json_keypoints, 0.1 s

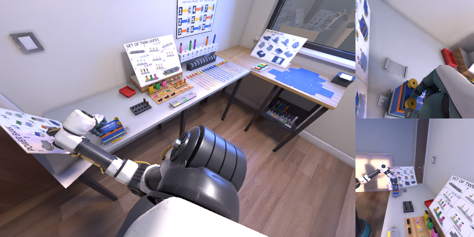R 535 -303 101, 0 -4 -100, 71 -70 3, 7, tips 15 31 125, 15 61 125, 7 45 69, -10 42 62, -21 41 56. Base. Head -69 47. Camera 38 -78 647, 22 -63 -74, -93 -36 3
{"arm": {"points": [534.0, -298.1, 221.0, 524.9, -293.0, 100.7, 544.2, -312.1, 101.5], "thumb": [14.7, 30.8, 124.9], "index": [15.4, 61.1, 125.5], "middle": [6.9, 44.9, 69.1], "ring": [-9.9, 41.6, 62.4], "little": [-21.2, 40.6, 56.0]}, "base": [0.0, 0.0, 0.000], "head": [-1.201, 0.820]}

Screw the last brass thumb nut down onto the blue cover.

{"arm": {"points": [534.0, -298.0, 221.5, 523.5, -291.6, 101.1, 545.7, -313.5, 102.1], "thumb": [16.0, 27.6, 124.9], "index": [14.5, 66.3, 125.5], "middle": [6.9, 44.8, 68.2], "ring": [-9.9, 41.6, 62.0], "little": [-21.5, 40.7, 55.1]}, "base": [-0.1, 0.0, 0.000]}
